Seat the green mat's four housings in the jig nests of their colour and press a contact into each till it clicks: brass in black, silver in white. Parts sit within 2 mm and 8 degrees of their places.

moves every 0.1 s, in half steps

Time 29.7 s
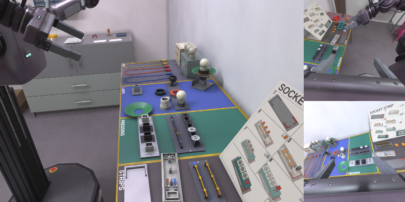C529 R452542404579555526515524404110e334526350 L425524464517564425402500478110e416521578

R498498502 L498498502
B504500503
L496500503 B514500512
R500500502 B527501523
B537501531
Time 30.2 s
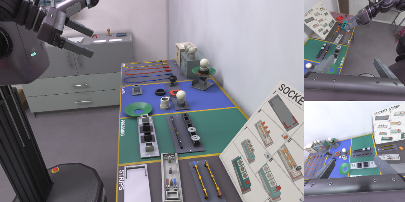C529 R462542409578554530520524405110e345526349 L432524468521564426404501473110e418521580

B542501534
B540501532
B533501527
B521501518
B508500508
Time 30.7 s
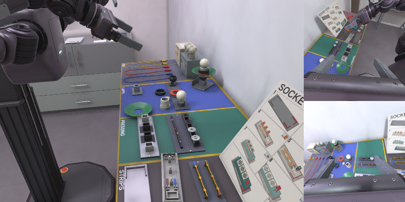C529 R488543423574555538529524407110e378526351 L452524478527564428407500464110e426521589

hold
hold
hold
hold
hold
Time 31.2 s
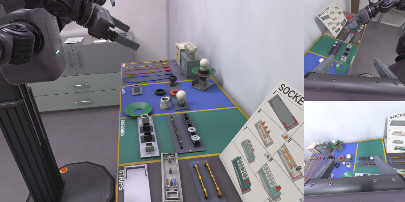C529 R486542422575555538529524407110e378526351 L450524478528564428407500464110e425521589

hold
hold
hold
hold
R502504500498498500460
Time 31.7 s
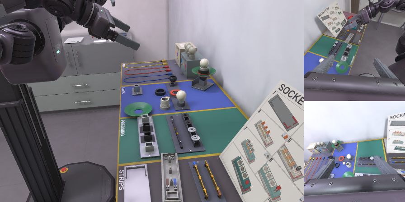C529 R486542422575555538529524407110e378526351 L450524478528564428407500464110e425521589

R508510499498494500460
R514518498496488501460
R517526495492484501500
R525538494490478502460
R533548493488472502460
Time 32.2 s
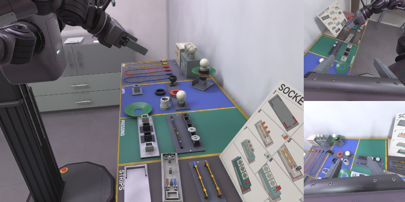C529 R492550421567559545544518412070e382526350 L451524478528564428407500464110e425521589

R543558489484466502472
R550566486482464503500
R554574486482462501500
R556576485484462500500
R558576483484464500500
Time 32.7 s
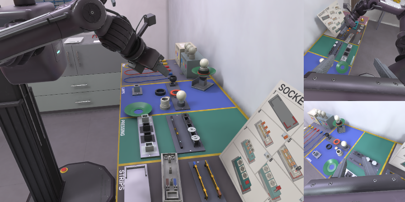C529 R508570417548568556572507431042e404535348 L451524478528564428407500464110e425521589

R556578481482464503500e623618526
R554580484482462503500e620592542
R555578489482460501500e609550550
R553578490480462501500e599512552
R551576488480462501500e594490556
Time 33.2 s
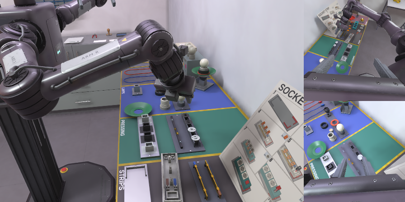C529 R523592413526577558591501458042e434554359 L451524478528564428407500464110e425521589

R545574487482462501500e588478561
R539576488482464501500e585470568
R531574489482464501500e581464577
R523568490482466503500e579464591
R515554492484472500500e563466581
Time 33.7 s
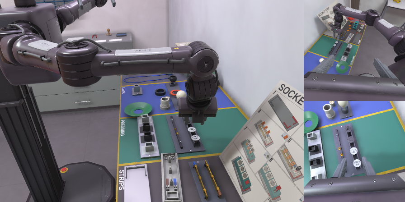C529 R534614410503587550600500495042e456546378 L451524478528564428407500464110e425521589

R507540493488478498500e540472563
R499536494490482500500e528482552
R497534494492486501500e523494547
R495526497494490501500e515502532
R494516501496494501500e509502519
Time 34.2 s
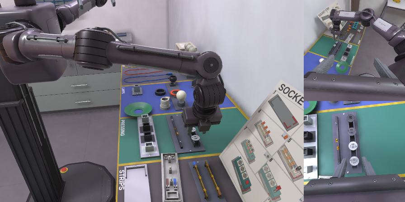C529 R535623409496590543599500510042e463541390 L451524478528564428407500464110e425521589

R494510501
hold
hold
hold
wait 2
R492498503
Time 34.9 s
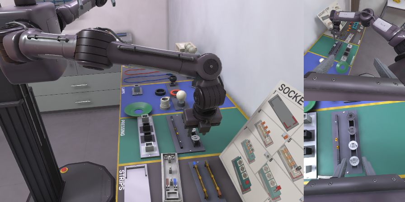C529 R535624409495590543599500510042e463541391 L451524478528564428407500464110e425521589

R490496503
hold
hold
hold
R496506503
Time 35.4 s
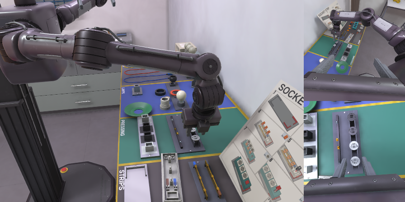C529 R534624409495590543599500510042e463541390 L451524478528564428407500464110e425521589

R496516503
R496522503e503510510
R496524503e503506506
R496518503
R496510503
